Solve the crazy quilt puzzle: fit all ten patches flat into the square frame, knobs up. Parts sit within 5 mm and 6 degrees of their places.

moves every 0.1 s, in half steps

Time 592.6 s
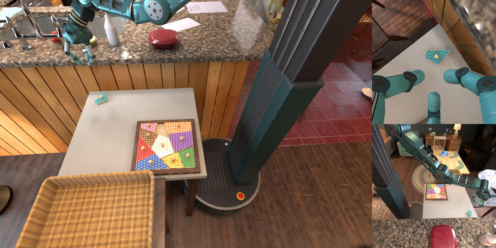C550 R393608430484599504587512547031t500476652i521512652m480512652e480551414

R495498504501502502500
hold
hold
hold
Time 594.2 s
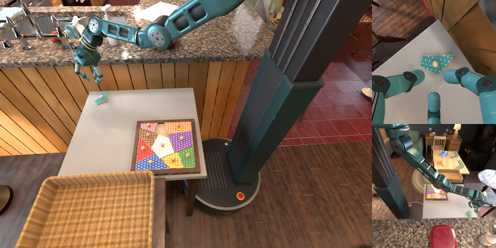C550 R392633430483598505588513547031t500476652i521512652m480512652e480572414

R499538498e500540500
R500538500e500540500
R500538500e500540500
R500538500e500540500
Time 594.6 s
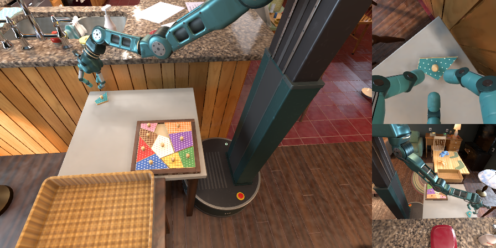C550 R392641430483598505588513547031t500476652i521512652m480512652e480580414

R500540500e500540500
R500534500e500540500
R500522500e500538500
R500510500
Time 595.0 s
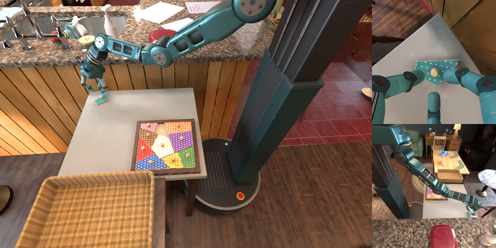C550 R392647430483598505588513547031t500476652i521512652m480512652e480589414

hold
R500500500
hold
hold
R499514498
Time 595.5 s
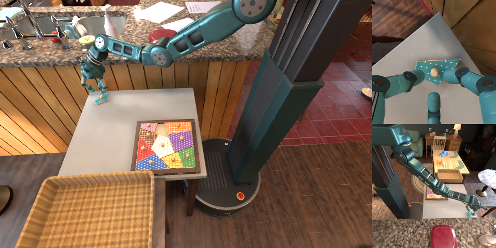C550 R392648430483598505588513547031t500476652i521512652m480512652e480590414

R499528498
R499536498498500501500
R500540500t500502500i499499500m502499500
R500536500t500504500i497498500m504498500
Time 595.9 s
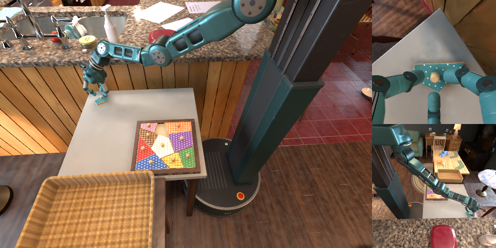C550 R392654430483598504587513547031t500476652i521512652m480512652e479588415

R500528500t500504500
R500520500t500504500i497498500m504498500
R500514500t500504500i497498500m504498500
R500506500t500504500i497498500m504498500
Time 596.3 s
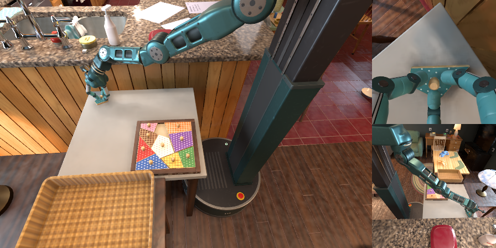C550 R392660430483598504587513547022t500481652i517510652m484509652e477585415

Rt500504500i497498500m504498500
Rt500504500i497498500m504498500
Rt500504500i497498500m504498500
Rt500499500i496498500m499500500
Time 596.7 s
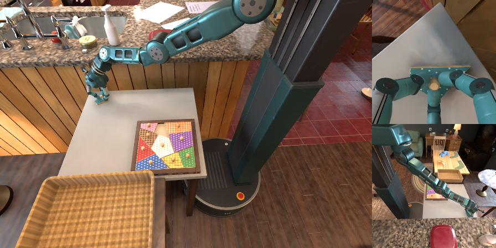C550 R392660430483598504587513547013t500486653i514508652m488507653e477586415

Rt500501500i500500501m501500500
Rt500507497i493496496m508495496
Rt500513494i487493492m515491492
Ri486492491m515491491
hold
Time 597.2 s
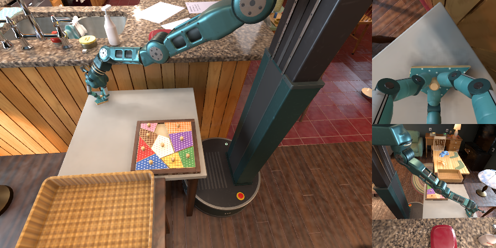C550 R392660430483598504587513547010t500487652i512507652m489506652e477586415

hold
R500496500m513492492
R500490500e500490500
R500480500e497474500
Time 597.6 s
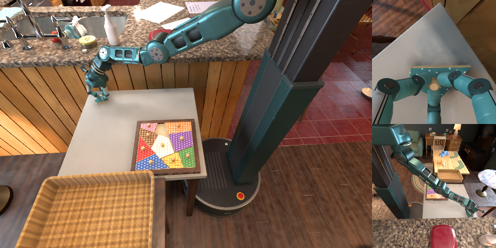C550 R392659430483598504587513547010t500487652i512507652m489506652e477585415

R500468500e497464500
R500458500e500462500
R500450500e503464498
R502446499e506468498
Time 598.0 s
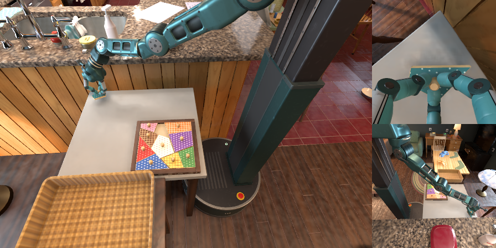C550 R392650430483598504587513547010t500487652i512507652m489506652e477577415

R502450499e503464498
R502456499e500458500
R500460500e498454501
R500460500e498456501
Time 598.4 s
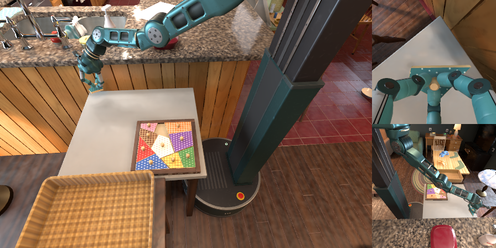C550 R392641430483598504587513547010t500487652i512507652m489506652e478568415

R500458500e500458500
R500458500e500458500
R500458500e500458500
R500458500e500460500
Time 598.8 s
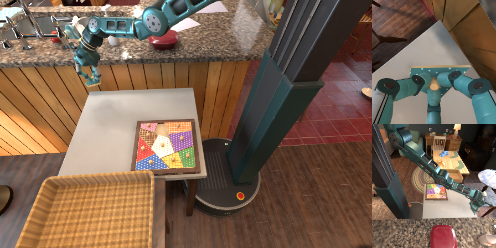C550 R392630430483598504587513547010t500487652i512507652m489506652e478559415

R502462499e500458500
R502460499e498456501
R500456500e500456500
R500456500e498456501
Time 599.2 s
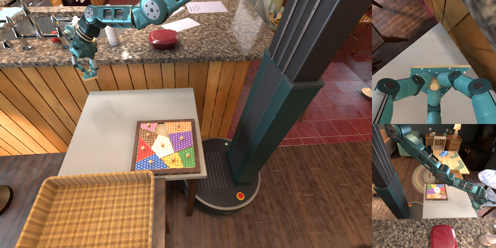C550 R392621430483598504587513547010t500487652i512507652m489506652e478549415

R500456500e500456500
R500458500e498456501
R500464500e496454501
R500474500e494454502
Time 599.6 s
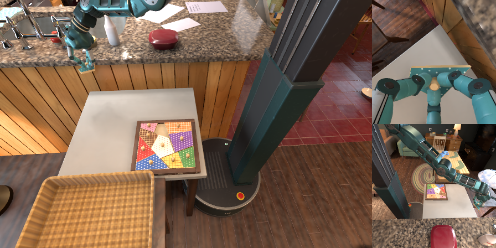C550 R392612430483598504587513547010t500487652i512507652m489506652e477539415

R500486500e496472501
Re498492501
hold
hold
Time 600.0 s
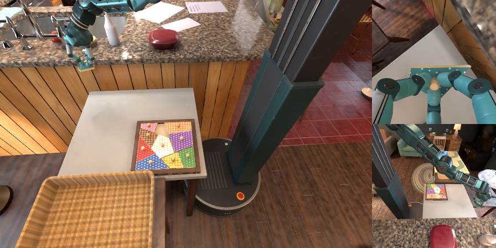C550 R392611430483598504587513547010t500487652i512507652m489506652e477536415

hold
R517502493500486500500
R535508484500472500500
R551514478500460500500t500512494i487492492m514491491
